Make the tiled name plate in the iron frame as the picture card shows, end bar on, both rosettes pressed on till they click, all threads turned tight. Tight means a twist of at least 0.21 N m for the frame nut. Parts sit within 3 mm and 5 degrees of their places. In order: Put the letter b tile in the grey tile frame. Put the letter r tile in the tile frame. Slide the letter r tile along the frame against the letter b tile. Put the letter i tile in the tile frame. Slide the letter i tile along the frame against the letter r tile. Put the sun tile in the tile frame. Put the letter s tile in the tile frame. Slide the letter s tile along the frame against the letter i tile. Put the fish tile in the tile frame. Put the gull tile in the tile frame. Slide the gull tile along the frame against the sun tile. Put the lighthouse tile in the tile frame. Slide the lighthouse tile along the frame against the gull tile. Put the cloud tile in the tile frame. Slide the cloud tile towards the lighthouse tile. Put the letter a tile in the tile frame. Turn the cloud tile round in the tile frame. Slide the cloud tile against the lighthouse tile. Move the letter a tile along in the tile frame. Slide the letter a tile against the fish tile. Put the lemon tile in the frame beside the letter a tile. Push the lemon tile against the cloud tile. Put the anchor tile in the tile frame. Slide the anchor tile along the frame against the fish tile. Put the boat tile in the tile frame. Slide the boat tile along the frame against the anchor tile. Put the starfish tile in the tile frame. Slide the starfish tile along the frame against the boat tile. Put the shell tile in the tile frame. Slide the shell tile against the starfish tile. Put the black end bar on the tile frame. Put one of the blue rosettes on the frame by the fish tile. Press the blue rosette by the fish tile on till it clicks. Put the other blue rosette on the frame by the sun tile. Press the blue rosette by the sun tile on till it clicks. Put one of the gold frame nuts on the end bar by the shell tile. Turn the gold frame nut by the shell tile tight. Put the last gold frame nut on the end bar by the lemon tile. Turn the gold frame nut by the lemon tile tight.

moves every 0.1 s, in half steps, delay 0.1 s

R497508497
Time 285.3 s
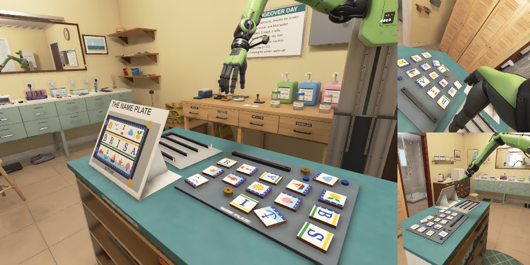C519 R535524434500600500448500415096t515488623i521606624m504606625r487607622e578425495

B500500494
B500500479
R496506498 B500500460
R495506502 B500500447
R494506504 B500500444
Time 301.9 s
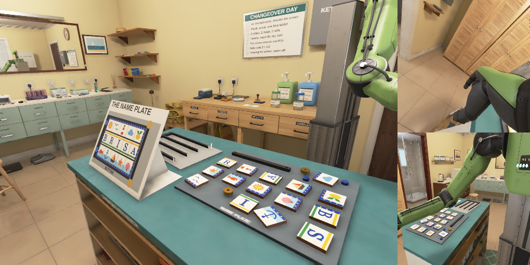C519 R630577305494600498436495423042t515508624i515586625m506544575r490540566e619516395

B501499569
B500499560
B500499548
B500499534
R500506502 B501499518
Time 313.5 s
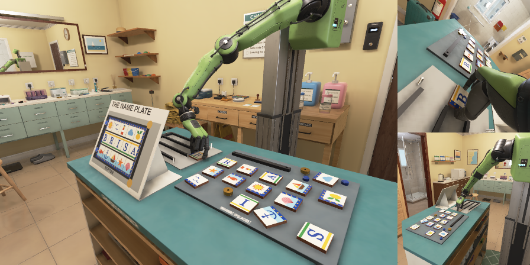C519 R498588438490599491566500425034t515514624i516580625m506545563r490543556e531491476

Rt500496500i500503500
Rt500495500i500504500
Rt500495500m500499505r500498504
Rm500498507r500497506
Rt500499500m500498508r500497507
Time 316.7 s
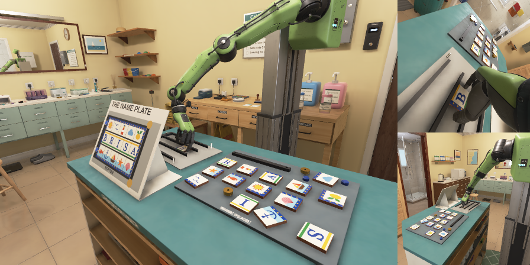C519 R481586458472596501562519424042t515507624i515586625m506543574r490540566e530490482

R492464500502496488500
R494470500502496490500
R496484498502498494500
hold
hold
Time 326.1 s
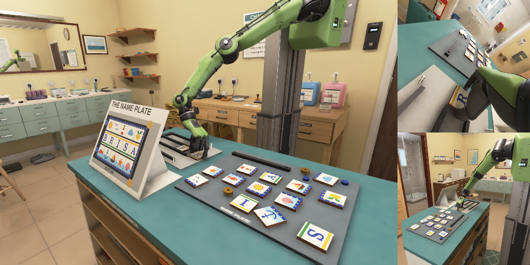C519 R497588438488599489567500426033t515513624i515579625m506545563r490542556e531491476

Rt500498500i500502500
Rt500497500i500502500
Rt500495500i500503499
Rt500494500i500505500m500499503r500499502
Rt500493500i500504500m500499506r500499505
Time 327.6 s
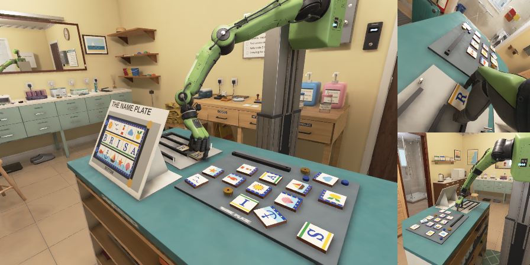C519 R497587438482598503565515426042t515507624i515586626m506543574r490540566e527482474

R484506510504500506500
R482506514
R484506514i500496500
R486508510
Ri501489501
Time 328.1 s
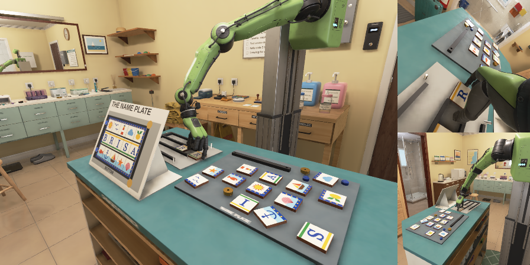C519 R495587441479598506565518426046t515508625i514595625m506543574r490540566e526480474

Ri501486501
Ri501484501
Ri502482501
Ri502481500
Ri502479500
Ri502478500
Ri502478500
Ri502476499
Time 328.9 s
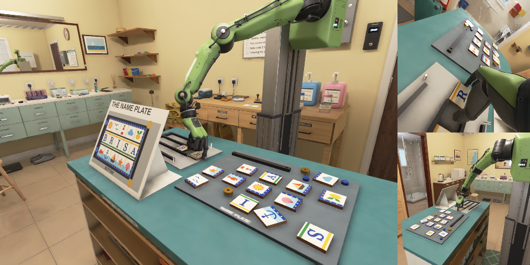C519 R495587440479598505565518426045t515507625i515592625m506543574r490540566e526481474

Ri502475499
Ri502474499
Ri502473499
R490506506i502473498
R496506502i502473498
R498504496504500500500i502474497
R500502494502500498500
R496490496502498492500i502484498
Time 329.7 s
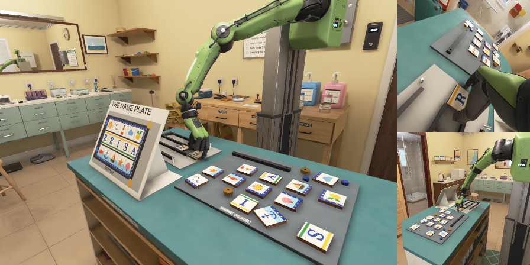C519 R496587439480598506565518427040t515508625i515582625m506543574r490540566e526480473

R496474494500496482500i499513502
R490466496500494480500i498520503
R488470494498496484500i498517502
R478482499490500490500i499509500
R468494505480504496500
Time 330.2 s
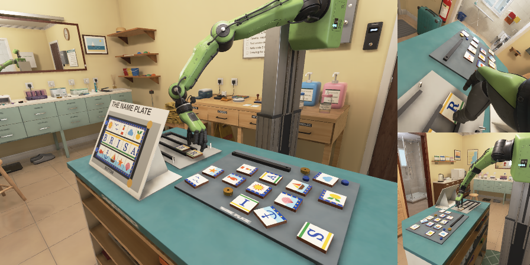C519 R495579439491599506569510428040t515508625i515582626m506543574r490540566e526479471

R468502515478506498500
R476506517482506500500
R486508510490504500500
hold
hold
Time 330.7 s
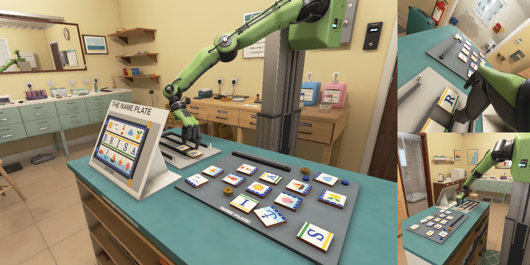C519 R490578441493599491566498425042t515508625i515586625m506543574r490540566e530490474

hold
hold
hold
R506522506502500502500
R514540510502502504500
R516544512500502504500
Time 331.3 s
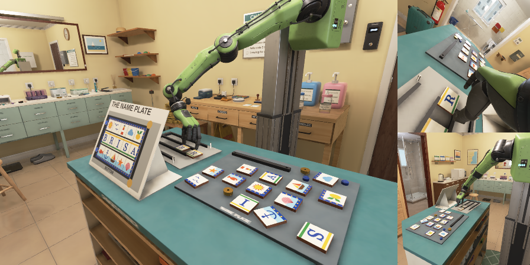C519 R491579441493599491566498425042t515508625i515586625m506543574r490540566e530490474

R508536506498502506500
R504532504496500508500
R500530500494500508500
R498524500494500506500
R496520500496500504500
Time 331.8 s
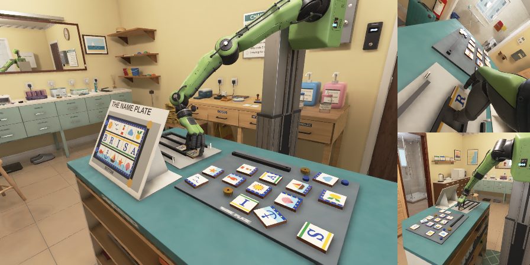C519 R494587443487599489566500425042t515508625i515586625m506543574r490540566e532493477

hold
R496512500
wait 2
Rt500508500i501491500
Rt500502500i501497500
Rt500507500i501493500m500500499r500500498
Rt501509500i501490500m500500497r500500497
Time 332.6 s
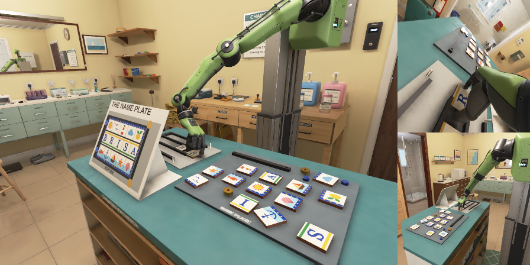C519 R494588443485598488566500425040t514509624i514585625m506543574r490540566e533494477

hold
Rt501509500m500500497r500500497
Rt501509499i501492499m500500497r500500497
hold
Rt501509499i501491499m500500497r500500497
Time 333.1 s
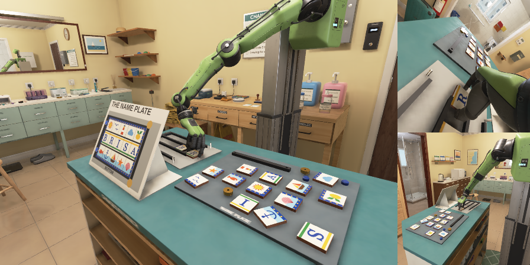C519 R493588443485598488566500425034t514513624i514580625m506543569r490540561e533494477

hold
Rm500500497r500501497
hold
Rt502509500m500500497r500501498
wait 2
R498508494t502509499i502491500m500501499r499501499
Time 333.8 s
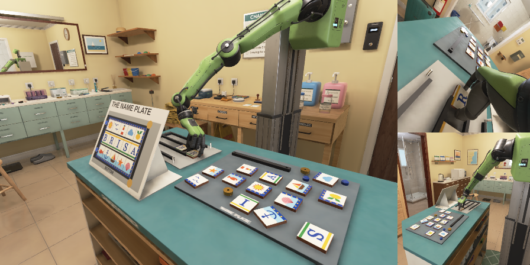C519 R493588443485598488566501425033t514514624i514580625m506544564r490541557e533494477

R502508490502500496500
R508508484504500494500
R514508478
R515508476504498496500
R516508478504498496500
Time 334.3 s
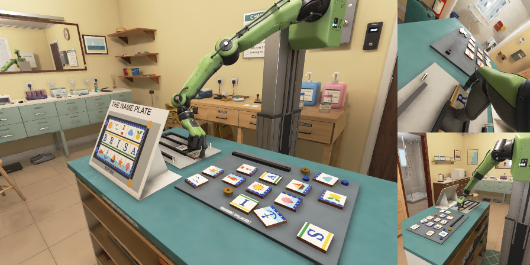C519 R496588440488599489566500425034t515512624i515578625m506544563r489542556e532493476

R510502484504498494500
R500494490504498494500
R494478494504496490500
R492462498504492488500
R484454506502490488500
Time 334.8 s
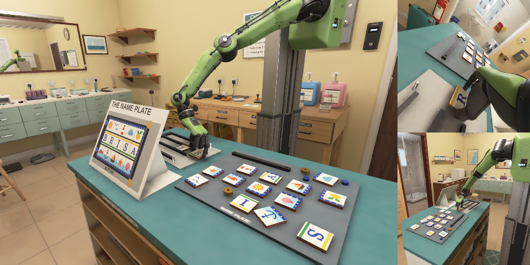C519 R498585437494600492567498426033t515513624i516579625m506544563r489542556e530489475

R478456512498492490500
R482474510
R492492504
hold
hold
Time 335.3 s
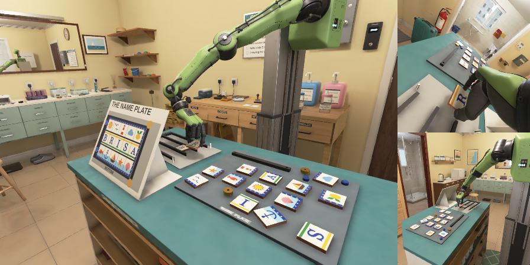C519 R495576439500600492571494430033t515513624i516579625m506544563r489542556e529487473

hold
hold
R502526496504506504500
R506546494506510510500
R506550496502510510500
R502542498498506510500
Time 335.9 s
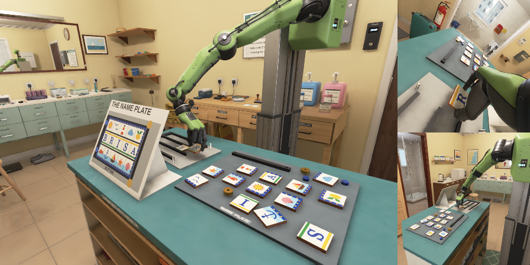C519 R496582439496600494568499426033t515513624i516579625m506544563r489542556e529487474

R500536500496504510500
R498532500494502508500
R498524500494500506500
R496518500
hold
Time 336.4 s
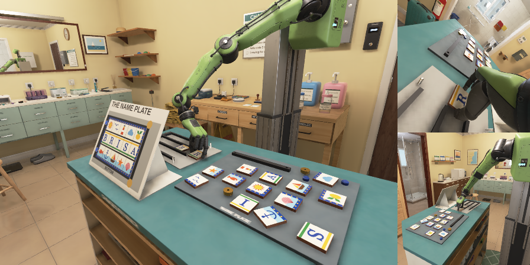C519 R497588439489599491566500425033t515513624i516579625m506544563r489542556e531491476

R496508498
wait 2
Rt501505500i500496500
Rt500499500i500499500
Rt500498500i500501500
Rt500497500i500503500
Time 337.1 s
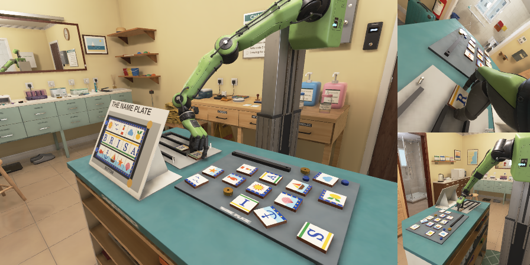C519 R497588439489599490566500425035t515512624i516579626m506544563r489542556e531491476

Rt500497500i500504500
Rt500496500i500505500m500499503r500499502
Rt500498500i500504500m500500506r500499505
Rm500500506r501498506
R496506498504500500500m500500506r501498506
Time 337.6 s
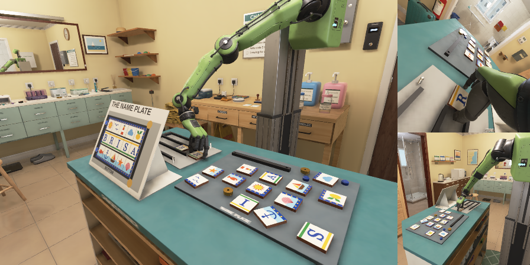C519 R497588439489599490566500425042t515508624i516585626m506544567r489541559e531491476

R494504496508500504500m500499505r500499505
R494500496514498506500r500500504
R496500496518498510500m500500502
R496502500518498510500
R494504504514500508500
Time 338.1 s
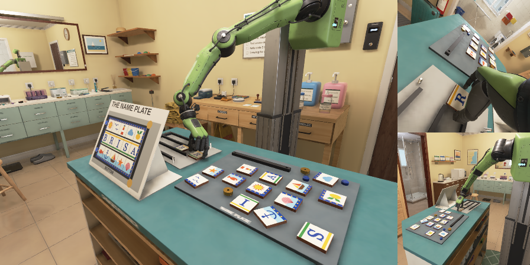C519 R497587439483599501566512426042t515508624i516586626m506543573r490540566e528485475

R490504508508500506500m500500501
R486504510504500506500
R484506514502502504500
R482506514i500497500
R484506510i500493500
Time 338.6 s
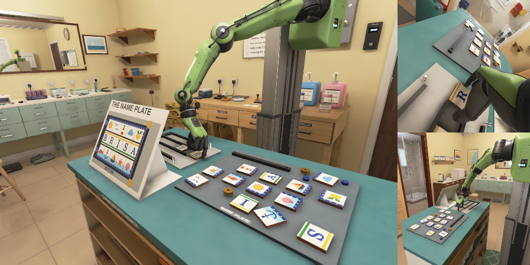C519 R495586441479598507565519427045t515508624i515593625m506543574r490540566e526480474

R488506506500500502500i500489500
Ri500486501
Ri500484501
Ri500483501
Ri500481501
Ri500480500
R492506502i500478500
R496506496500500500500i501477500
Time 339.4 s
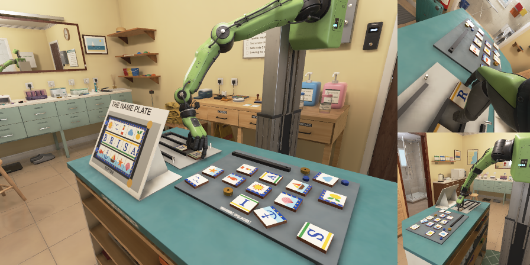C519 R495586442479598506565519427046t515508624i515594625m506543574r490540566e526480474

R502506492i501481499
R508506484500498496500i500506500
R504494486502498492500i500512501
R498476490502496484500i500513501
R492466496500496480500
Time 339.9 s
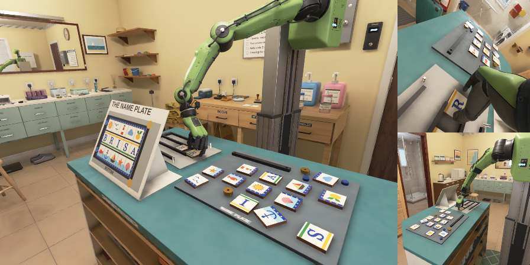C519 R496585440481598506566517427038t515508624i515579625m506543574r490540566e526479473

R486470500496496482500
R478482502490498488500
R468494505482502494500
R468502509478506498500
R476506513482506500500
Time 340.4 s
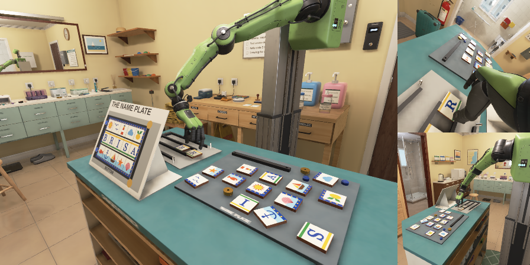C519 R492578440493600499569504428041t515508624i515586626m506543574r490540566e527483473

R486508510488504502500
hold
hold
hold
R504522506502502502500
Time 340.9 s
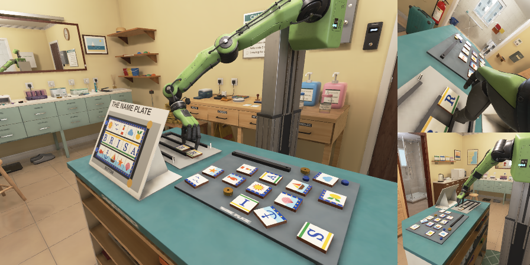C519 R490578441493599490567497426041t515508624i515586626m506543574r490540566e530490474

R512538512504504502500
R512542512502506504500
R508536508498504506500
R502534504496502506500
R500530500494500508500
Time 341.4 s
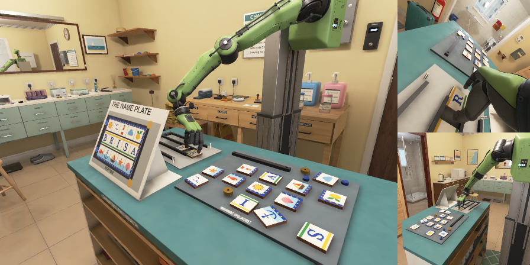C519 R492585444490599491565500424041t515508624i515586626m506543574r490540566e531492476

R496526500
R496518500496500504500
R496514500498500502500
hold
hold
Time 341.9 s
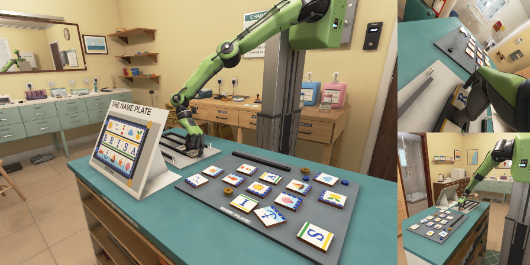C519 R493588444486598488565500424041t515508624i515586625m506543574r490540566e533495477

Rt500506500i500496500
Ri500488500
Rt500506500
hold
Rt501504500i501495500
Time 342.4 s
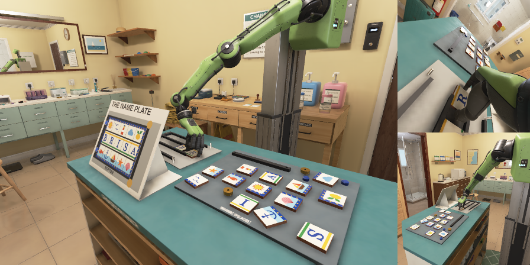C519 R493588444486598487565500424035t514511624i514580626m506543574r490540566e533495477

Rt501502500i501497500
Rt501506500i501493499m500500498r500500498
Rt501508500i502490499m500500497r500500497
Rm500500497
Rt501509499i501490499m500500497r500500497
Rm500500497r500500497
hold
Rm500500497r500500497
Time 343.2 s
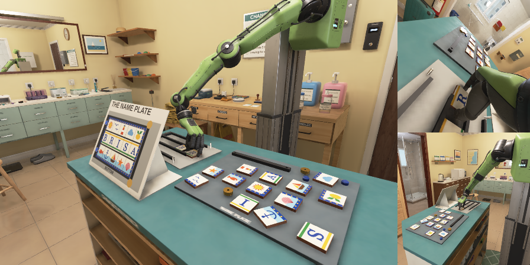C519 R493588444486598488565500424033t515513624i515579625m506543570r490540562e533495477

R498510498
R500510494m500500497r500501497
R504510490502500498500
R510510484504500496500m500500497r500501498
R514510478504500496500
R515510474504500496500
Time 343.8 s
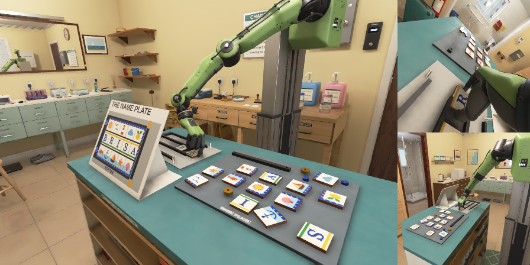C519 R494588442487598489565500424034t515511624i514576625m506543565r490541557e532494477

R515510474504500496500i501494500m500501498r500502499
R512506480504500496500
R506500488504498494500
R498482494504496490500t500512499m500501500
R492462498504492488500
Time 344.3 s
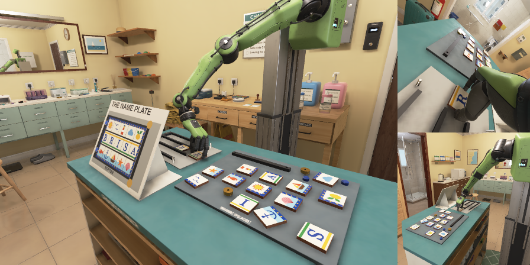C519 R498588438490599492565500424034t515512624i515578625m506544563r490543556e531491476

R482450506504490488500
R476448511502490490500t501510500i501491499
R482468510
R490490504500498496500
R496504500
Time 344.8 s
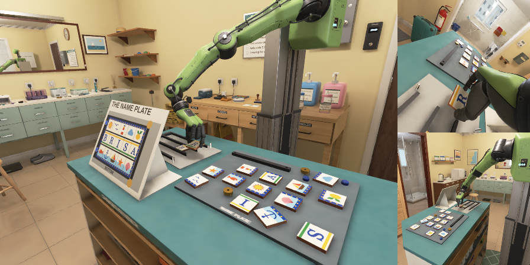C519 R495576439499600493570496429034t515513624i515578626m506545563r490543556e529486473

hold
hold
hold
R502526496502504504500
R508544492502508508500
R508548494500508508500
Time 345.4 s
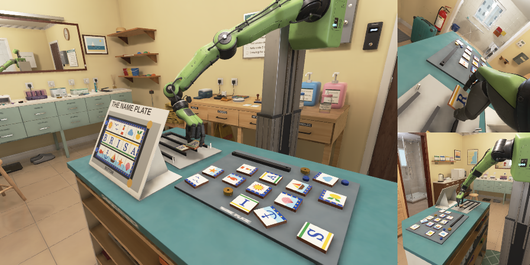C519 R495577439499600494569496428034t515513625i515578626m506545563r490543556e529487473

R504544496498506508500
R502540500496502510500
R500536500494500508500
R498526500494500506500
R496518500
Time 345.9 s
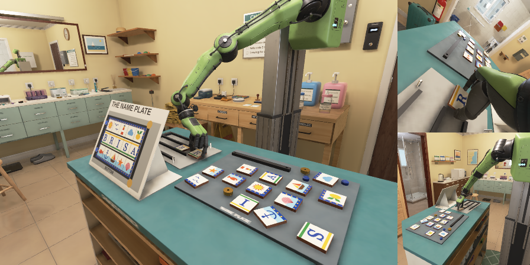C519 R497587439491599492566500425034t515513625i515578626m506545563r490543556e530490476

hold
R496508498
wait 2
Rt500505500i500495500
Rt499500500i500499500
Rt500498500i500501500
R496508498t500497500i500503500
Rt500496500i500504500
Rt500495500i500506500m500499503r500499502
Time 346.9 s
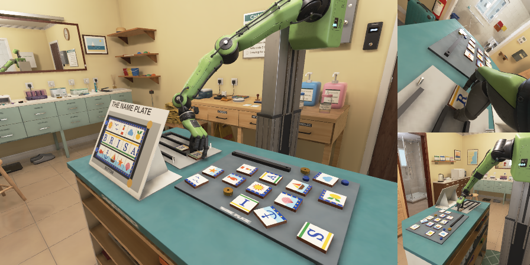C519 R497588439489599490566500425037t515511625i515580626m506545563r490543556e531491476

Rt500495500m500499506r500499505
Rt501496500r500499505
R496506498502500502500m500500506r500499505
R494504498508498504500m500500505r500499505
R494500496514498506500t500500499m500499505r500499504
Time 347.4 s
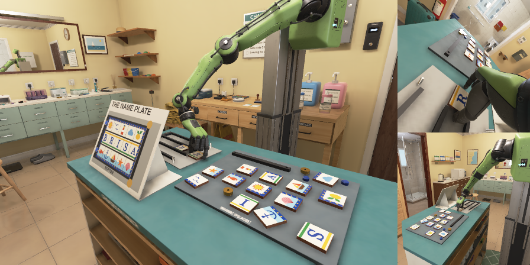C519 R497588439489599491566500425045t515505625i515586626m506544569r490542561e531491476

R496498498520500510500t500503500r500499503
R496500500518500510500
R494502504514500508500t500502500
R490504508508500506500
R484506510504500506500
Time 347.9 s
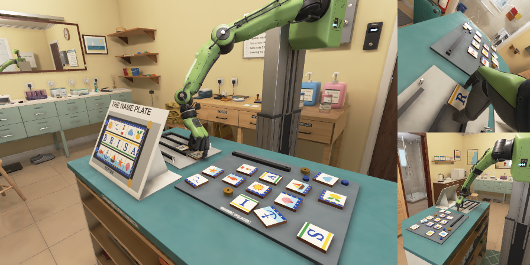C519 R496587440482598504566515426042t515507625i515586626m506543574r490540566e526481474

R482506512
R484506512
R488508506
hold
R496508498
